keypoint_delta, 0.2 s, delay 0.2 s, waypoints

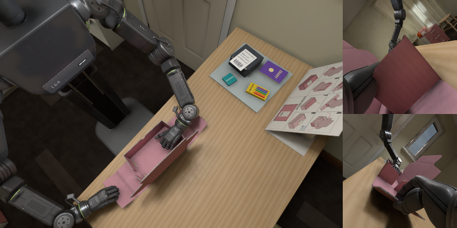R -318 855 -20, 45 85 28, 71 -53 47, 1, tips 13 31 104, 17 44 104, 4 46 106, -10 46 102, -23 43 92. L -94 885 186, -25 90 -36, 65 43 63, 0, tips 56 -75 72, 19 -50 97, 4 -47 98, -10 -48 99, -25 -44 85. Base. Camera 1669, -8 93 35, 100 8 0

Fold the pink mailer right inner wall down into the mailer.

R506484502500498503494503499t502519492i499491496m500491496r500495498l501497499 L501512498497499502498499502t499499500i500500500m500495506r500500499l499500500 B500500500
